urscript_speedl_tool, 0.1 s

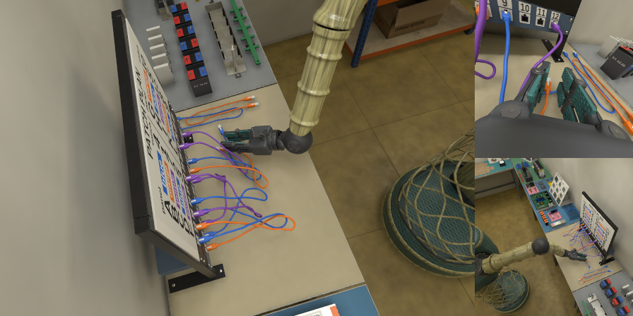R -128 876 519, -92 33 23, 24 0 97, 25. Base. Camera 1757, -10 88 46, 99 12 0

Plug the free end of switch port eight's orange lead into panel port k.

speedl(in_tool([-0.002, -0.009, 0.002, 0.04, 0.00, -0.01]), a=5)
rq_move(199)
set_base([0.000, 0.000, 0.00])
